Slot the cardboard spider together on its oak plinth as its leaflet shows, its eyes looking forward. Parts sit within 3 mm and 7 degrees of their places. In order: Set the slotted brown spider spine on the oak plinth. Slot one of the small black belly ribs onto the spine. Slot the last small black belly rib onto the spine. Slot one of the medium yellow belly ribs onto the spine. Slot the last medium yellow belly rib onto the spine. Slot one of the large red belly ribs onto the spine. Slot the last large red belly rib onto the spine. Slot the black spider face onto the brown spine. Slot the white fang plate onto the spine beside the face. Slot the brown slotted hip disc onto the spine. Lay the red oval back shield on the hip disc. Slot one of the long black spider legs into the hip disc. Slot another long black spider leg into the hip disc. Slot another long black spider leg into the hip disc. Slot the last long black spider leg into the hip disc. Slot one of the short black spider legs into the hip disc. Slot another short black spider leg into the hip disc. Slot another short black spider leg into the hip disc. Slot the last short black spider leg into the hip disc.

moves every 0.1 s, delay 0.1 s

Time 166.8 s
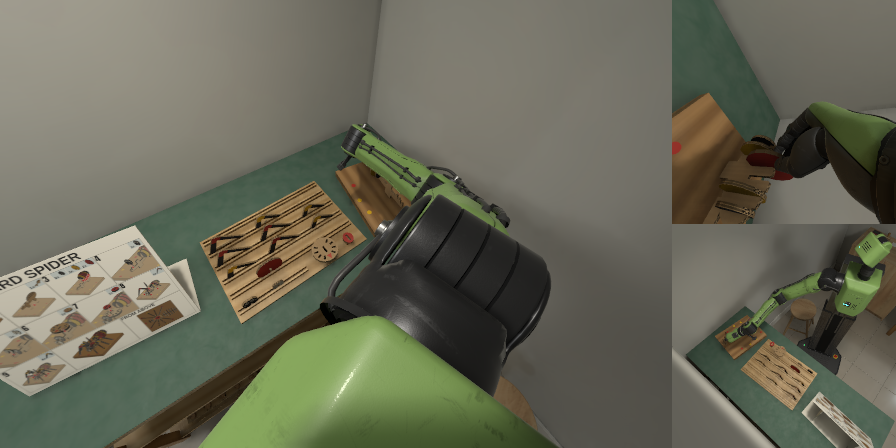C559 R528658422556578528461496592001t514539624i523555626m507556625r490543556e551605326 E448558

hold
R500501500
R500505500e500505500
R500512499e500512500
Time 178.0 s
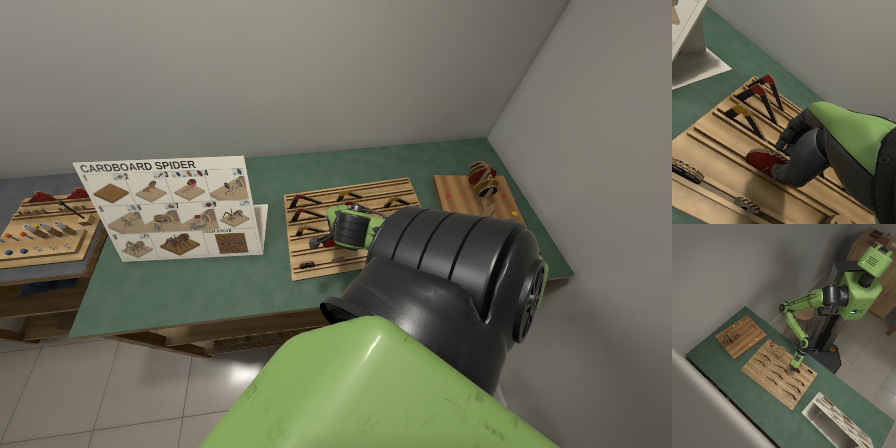C559 R500663341500600500482500598020t515529624i524564625m506564625r490540566e576611295 E448558

hold
R500499500
hold
Rt500504500i500495500m500495500
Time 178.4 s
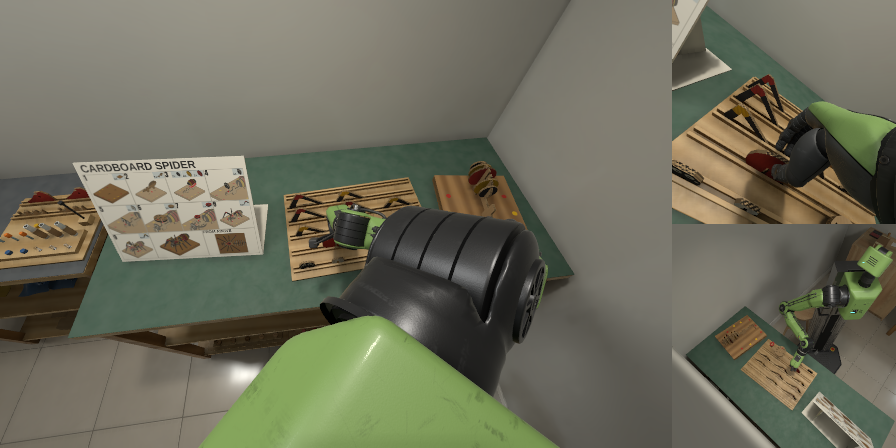C559 R499663341500600500482500598020t515529624i524564625m506564625r490540566e576611295 E448558

hold
Ri500495500m500495500
Rt500503501i500494500m500495500
Ri500495500m500495500
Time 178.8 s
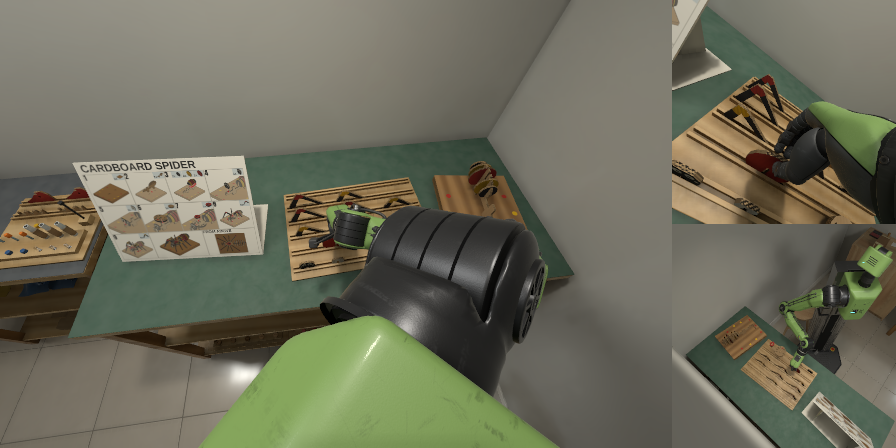C559 R499663341500600500482500598011t516533624i524559626m506559625r490540566e576611295 E448558

Rt499503500i500494500m500495500
Rt499506500i500494500m500495500
Rm500495500
Rt501505498i499498498m500499499
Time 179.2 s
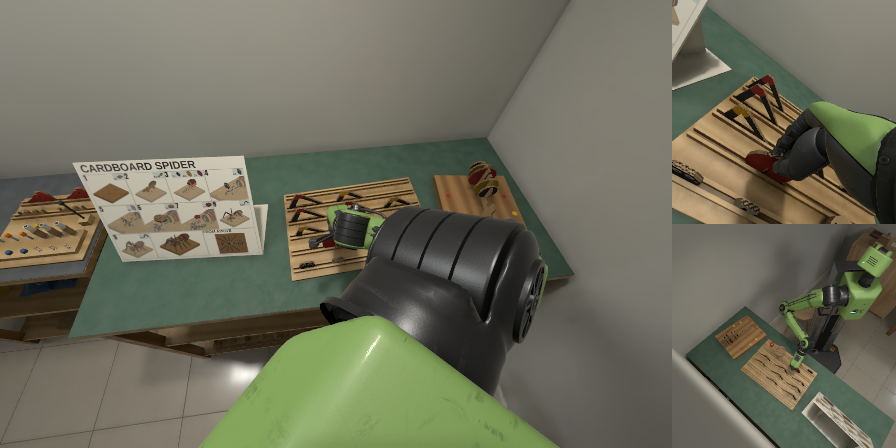C559 R499663341500600500482500598003t515535625i524553627m507554626r490540566e576611295 E448558

Rt501509496i498496497m499498497r500500498
Rt502513495i498495497m499496497r500500497
hold
Rr500500497
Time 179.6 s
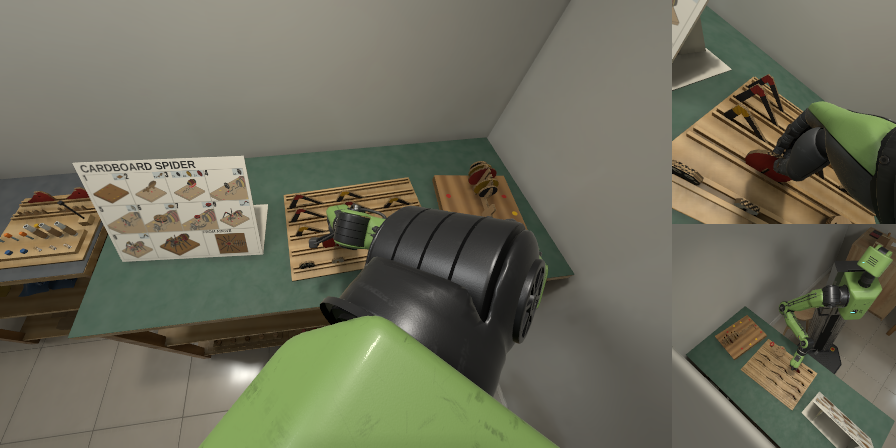C559 R499663341500600500482500598002t515537624i524553625m506554625r490541563e576611295 E448558

Rt501511497r500500497
hold
Rr500500497
hold
